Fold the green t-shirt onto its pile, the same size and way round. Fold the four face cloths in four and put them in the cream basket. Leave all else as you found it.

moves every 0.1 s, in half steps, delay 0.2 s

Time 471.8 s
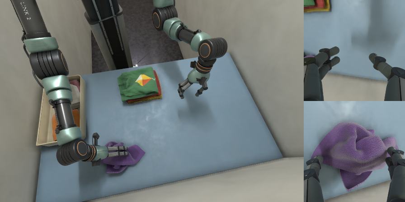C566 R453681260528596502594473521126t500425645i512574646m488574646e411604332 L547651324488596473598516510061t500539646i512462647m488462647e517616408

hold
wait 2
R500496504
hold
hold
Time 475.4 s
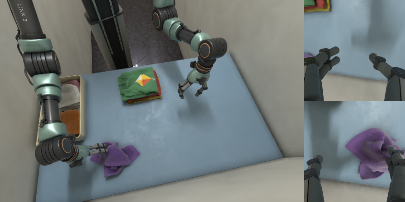C566 R432671257504600496588498547126t500425645i512574646m488574646e403607334 L547651324488596473598516510061t500539646i512462647m488462647e517616408

Rt500504500i500495500m500495500
R499498502t500512500i500487500m500488500
R499500502t500512500m500488500
Rt500510500i500488500m500489500
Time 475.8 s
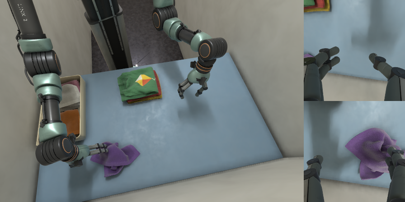C566 R432671257504600496588498547126t500426646i512573646m488573647e403607334 L547651324488596473598516510061t500539646i512462647m488462647e517616408

R501500503t500507500i500488500m500489500
R501500503t500506500i500488500m500489500
R501500503t500506500i500488500m500489500
R501500503t500506500i500488500m500489500
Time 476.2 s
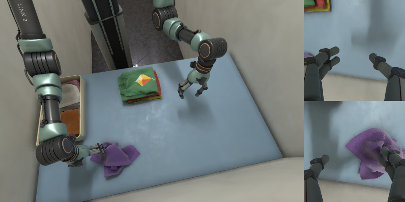C566 R432672257504600496588498547102t500439646i512558647m488558647e403607334 L547651324488596473598516510061t500539646i512462647m488462647e517616408

R501500503t500507500i500488500m500488500
R499500502t500508500i500488500m500488500
R499500502t500509500i500488500m500488500
R498500504t500509500i500495500m500490500
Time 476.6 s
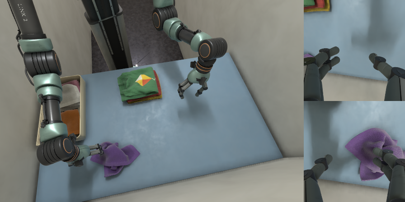C566 R433672257504600496588498547081t500446646i512543647m488545647e403607334 L547651324488596473598516510061t500539646i512462647m488462647e517616408

R500500504t500509500i500495500m500495500
R501500503t500509500i500497500m500496500
R501500503t500511500
R499500502t500503499i500496499m500495499
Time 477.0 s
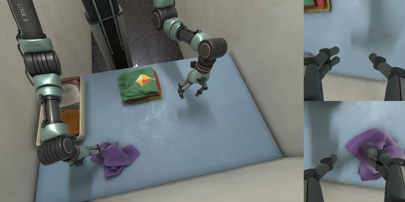C566 R432673257504600496588498547060t500456646i512534647m488533647e403607334 L547651324488596473598516510061t500539646i512462647m488462647e517616408

R499502502t500512498i500488498m500488498
Rt500503500i500499500m500498500
R501500503t500512498i500494499m500494499
Rt500499501i500505501m500506501
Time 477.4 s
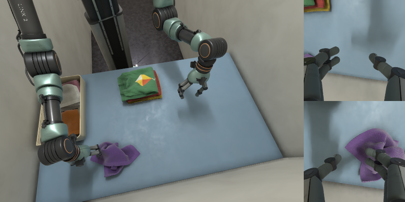C566 R432673257504600496588498547047t500465645i512529646m488528646e403607334 L547651324488596473598516510061t500539646i512462647m488462647e517616408

R500500504i500504501
R500500504t500495501i500505501
R501502503
hold
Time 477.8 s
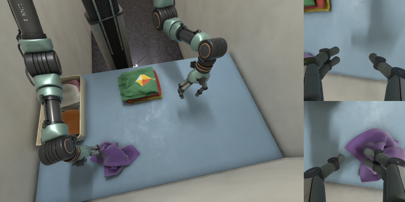C566 R432674257504600496588498547041t500470645i512528646m488528646e403607334 L547651324488596473598516510061t500539646i512462647m488462647e517616408

R499500502
hold
hold
hold
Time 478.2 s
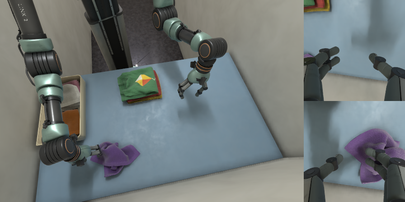C566 R433675257504600496588498547046t500468646i512531647m488531647e403607334 L547651324488596473598516510061t500539646i512462647m488462647e517616408

R503508504500496500500t500503500i500498500m500498500
R503518506500494500500t500507499i500495499m500495499
R503524506502494501500t500503499i500498499m500498499
R503524506502492501500t500499500i500499500m500499500
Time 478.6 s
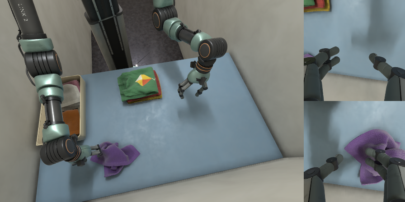C566 R433676258504600497587498549044t500469646i512530647m488530647e404607334 L547651324488596473598516510061t500539646i512462647m488462647e517616408

R504524505500492500500t500498501i500501501m500501501
R502524505499494502500
R502522505499494502500
R504522505500492500500
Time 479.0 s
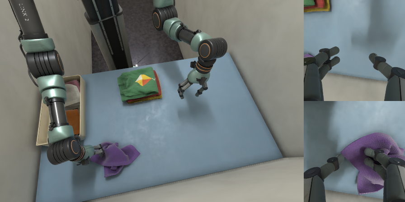C566 R433682258504600498585498553041t500470646i512529647m488529647e406606334 L547651324488596473598516510061t500539646i512462647m488462647e517616408

R503514504
hold
Ri500501500m500501500
hold
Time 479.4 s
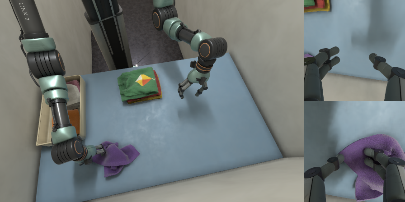C566 R434685259504600498583498556041t500470646i512528647m488528647e407606333 L547651325488596473598516510061t500539646i512462647m488462647e517616408

Rt500505500i500496500m500496500
Rt500506499i500495500
Rt500506499
Rt500506500i500495500m500495500
Rt500505500i500495500m500495500
Rt500505500i500495500
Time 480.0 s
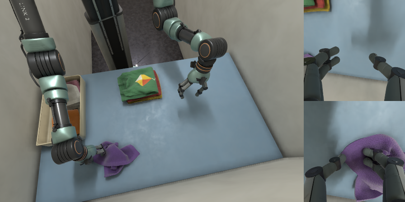C566 R434685259504600498582498556033t500475645i512525647m488526646e407606333 L547651325488596473598516510061t500539646i512462647m488462647e517616408

Rt500505500i500495500m500495500
Rt500505500i500495500m500495500
Rt500505500i500495500
Rt500505500i500494500m500495500
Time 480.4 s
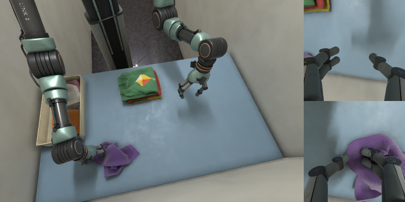C566 R434685259504600498582498556024t500481645i512521647m488522646e407606333 L547651325488596473598516510061t500539646i512462647m488462647e517616408

Rt500505500i500494500m500495500
Rt500505500i500494500m500495500
Rt500505500i500494500m500495500
Rt500505500i500494500m500495500
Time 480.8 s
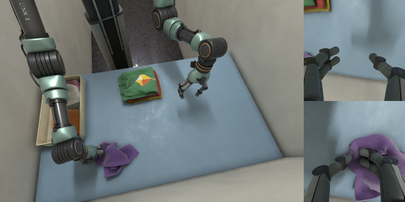C566 R434685259504600498583498556014t500487646i512517647m488518647e407606333 L547651325488596473598516510061t500539646i512462647m488462647e517616408

Rt500505500i500494500m500495500
Rt500505500i500493499m500495500
Rt500505500i500493499m500495500
Rt500506500i500493499m500495500
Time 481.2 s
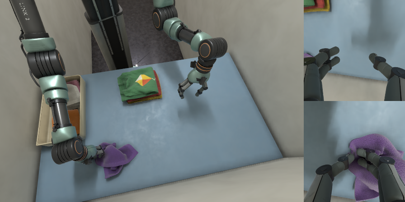C566 R434685259504600498583498556004t500492646i512512647m488514647e407606333 L547651325488596473598516510061t500539646i512462647m488462647e517616408

Ri500498499m500495500
Rt500503499m500494500
Rm500494499
Rm500494499
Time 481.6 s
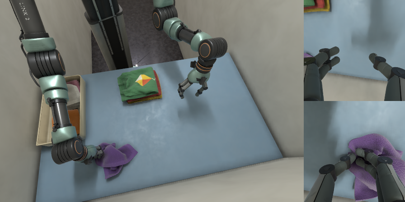C566 R434685259504600498583498556000t500494647i512511648m488510647e407606333 L547651325488596473598516510061t500539646i512462647m488462647e517616408

Rm500493499
R497504505
Rt500507497i500494498m500496499
Rt500519490i500485494m500489494
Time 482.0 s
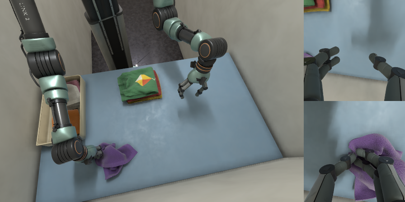C566 R434685259504600498583498556000t500495647i512511647m488505647e407606333 L547651325488596473598516510061t500539646i512462647m488462647e517616408

Rt500528482i500477489m500481489
Rt500530479i500474487m500480487
Rm500482489
hold
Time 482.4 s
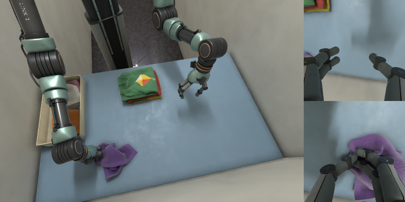C566 R434685259504600498583498556000t500498645i512511647m488499644e407606333 L547651325488596473598516510061t500539646i512462647m488462647e517616408

Rm500484490
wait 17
R497492505
R497480505
R498472504
R499468502
R499470502
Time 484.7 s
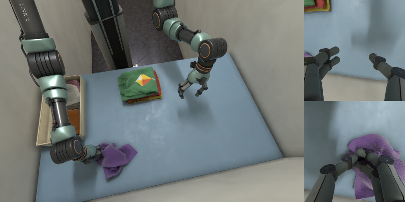C566 R434683259504600498583498556000t500498645i512511647m488498644e407606334 L547651324488596474598516510061t500539646i512462647m488462647e517616408

R499472502
R501482503
hold
hold
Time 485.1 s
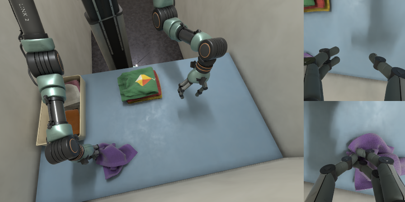C566 R434677259504600498583498556000t500498645i512511647m488498644e405607335 L547651324488596473598516510061t500539646i512462647m488462647e517616408

hold
R499496502
hold
R495498502
R486500501
R478502499
R474502497
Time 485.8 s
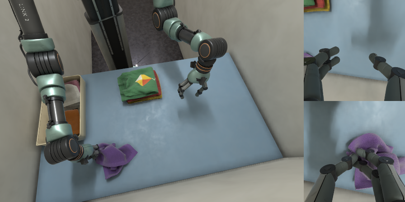C566 R434677259504600498583498556000t500498645i512511647m488498644e405607335 L547651324488596473598516510061t500539646i512462647m488462647e517616408

R473502499
R473502499
R476502498
R475502500
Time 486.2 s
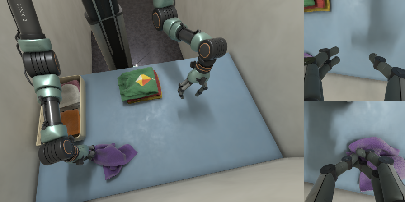C566 R428678258504600498583498556000t500498645i512512647m488498644e402607334 L547651324488596473598516510061t500539646i512462647m488462647e517616408

R479502500
R488500500
hold
hold
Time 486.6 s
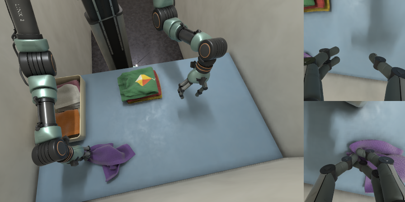C566 R423679257504600498583498556000t500498645i512512647m488498644e399607334 L547651324488596473598516510061t500539646i512462647m488462647e517616408

hold
Rt500524483i500477488m500487492
Rt500505494i500493495m500504499
Rt500479500i500513499m500525502
Rt500473501i500521500m500531503
Rt500470502i500524500
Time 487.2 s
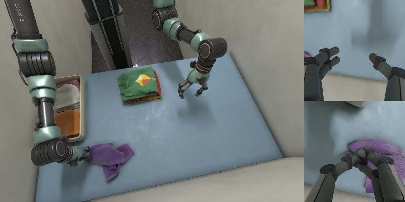C566 R423679257504600498583498556000t500498644i512512647m488499644e398607334 L547651324488596473598516510061t500539646i512462647m488462647e517616408

Rt500479501i500515500m500518501
Rt500490500i500506500
hold
hold
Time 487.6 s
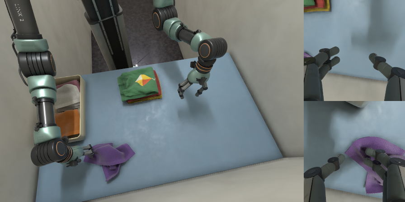C566 R423679257504600498583498556044t500469645i512532646m488528647e398607334 L547651324488596473598516510061t500539646i512462647m488462647e517616408

hold
hold
R498496504
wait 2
R499498502
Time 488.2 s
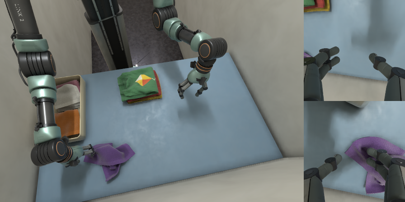C566 R423679257504600498583498556051t500465645i512534647m488533647e398607334 L547651324488596473598516510061t500539646i512462647m488462647e517616408

hold
R499496502
hold
R499496502
R499496502
R499494502
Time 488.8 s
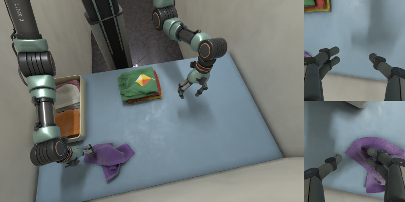C566 R423679257504600498583498556051t500465645i512534647m488533647e398607334 L547651324488596473598516510061t500539646i512462647m488462647e517616408

R501492503
R500490504
R500486504
R499484502
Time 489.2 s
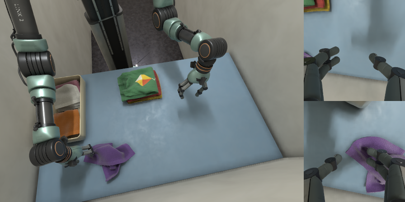C566 R423678257504600498583498556051t500465645i512534647m488533647e398607334 L547651324488596473598516510061t500539646i512462647m488462647e517616408

R500482500
R499484502
R501488503
hold
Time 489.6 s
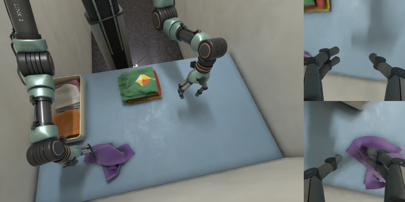C566 R423675257504600498583498556051t500465645i512534647m488533647e397607334 L547651324488596473598516510061t500539646i512462647m488462647e517616408

hold
hold
R512504500502514501500
R524510497503528504500
R527512497504534505500
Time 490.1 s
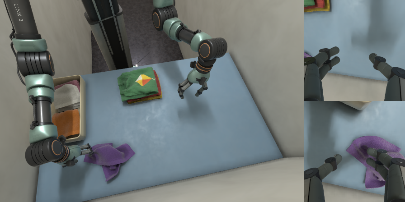C566 R423675257504600498583498556051t500465645i512534647m488533647e397607334 L547651324488596473598516510061t500539646i512462647m488462647e517616408

R520514497503530504500
R509516500502520501500
R504518505
R501518503
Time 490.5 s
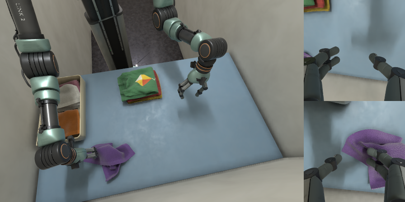C566 R427678256501600500593499537051t500465645i512534647m488533647e403605331 L547651324488596474598516510061t500539646i512462647m488462647e517616408

R502520501
R501524503
R501524503
R501516503i500499500
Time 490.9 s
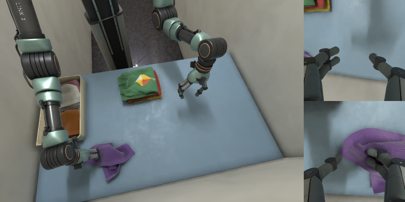C566 R428682256501600501594499534051t500465645i512534647m488533647e405603330 L546651324488596473598516510061t500539646i512462647m488462647e517616408

hold
hold
Ri500500501
Rt500504500i500497501m500496500
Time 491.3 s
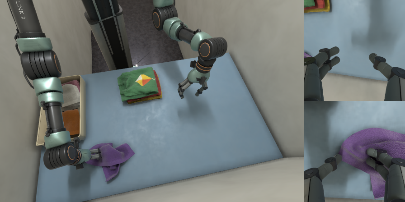C566 R428685256502600501594498534050t500465645i512533646m488532646e407602329 L547651325488596473598516510061t500539646i512462647m488462647e517616408

Rt500505500i500496501m500495500
R498506504
Rt500505500i500496501m500495500
Rt500505500i500496501m500495500
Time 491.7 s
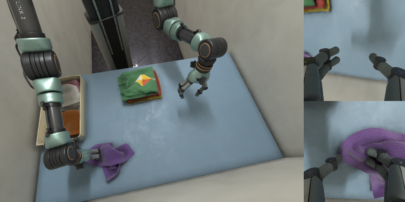C566 R428685256502600501594498534046t500468645i512532646m488530646e407602329 L547651325488596473598516510061t500539646i512462647m488462647e517616408

Rt500505500
Rt500505500i500496500m500495500
Rt500505500m500495500
Rt500505500i500496500
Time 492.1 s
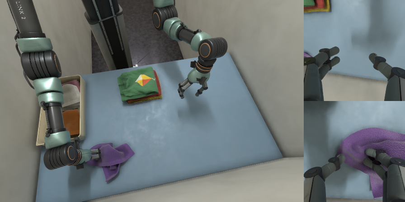C566 R429685256502600501594497534037t500474645i512531646m488525646e407602329 L547651325488596473598516510061t500539646i512462647m488462647e517616408

Rt500505500i500501501m500495500
Rt500505500m500495500
Rt500505500
Rt500505500m500495500
